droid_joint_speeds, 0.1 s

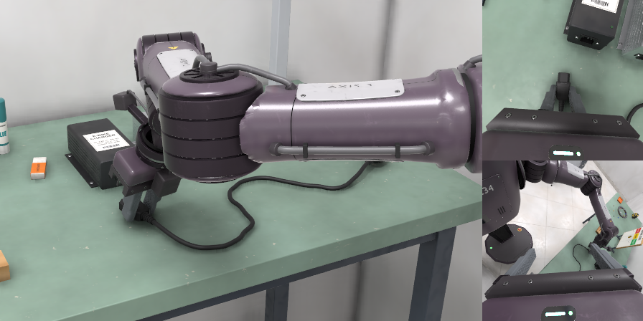R joints 168 21 -146 103 38 63 -80, 366 46 432, -20 63 -75, 60 68 42, 110. L joints 80 59 -87 80 -62 -16 -63, 620 397 17, 40 8 -91, 19 -98 -1, 25. Torso joints 684. Camera -353 787 600, 78 -45 -43, -49 -87 3

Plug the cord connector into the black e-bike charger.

[0.00, 0.00, 0.00, 0.00, 0.00, 0.00, 0.00, 0.00, 0.05, -0.01, 0.02, -0.02, -0.05, 0.05, -0.08, 1.00, 0.000]
